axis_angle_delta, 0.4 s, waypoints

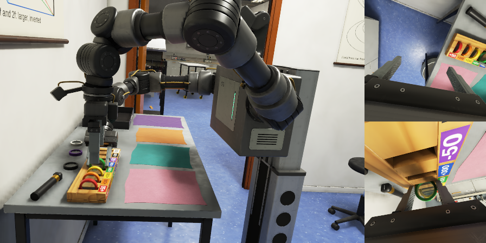R 583 34 50, 6 70 -71, -100 9 0, 51. L 560 327 213, 0 0 -100, 0 -100 0, 110. Base. Camera 499 1008 464, -19 -95 -25, -98 18 9

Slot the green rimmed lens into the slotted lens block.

right position: 0.0 0.0 -0.1; gripper: 7.3
left position: 0.0 0.0 0.0
base: 0.0 0.0 0.0
